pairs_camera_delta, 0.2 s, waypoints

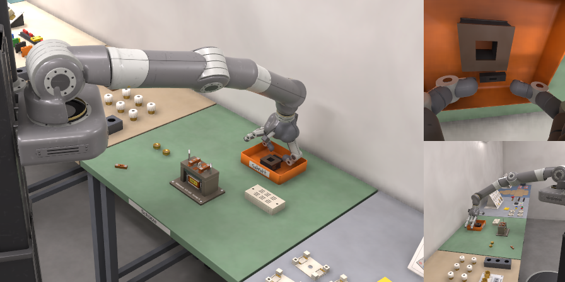R 225 46 2054, -5 70 71, -69 -54 49, 43, tips 0 -34 158, 30 118 162, 0 31 161, -30 119 162. Base. Camera 1123, 4 -85 -52

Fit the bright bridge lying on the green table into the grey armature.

position x=+1 y=-24 z=-15 thumb thumb_x=+0 thumb_y=+0 thumb_z=+0 index index_x=+0 index_y=+5 index_z=-3 middle middle_x=+0 middle_y=+0 middle_z=+0 ring ring_x=+0 ring_y=+4 ring_z=-4
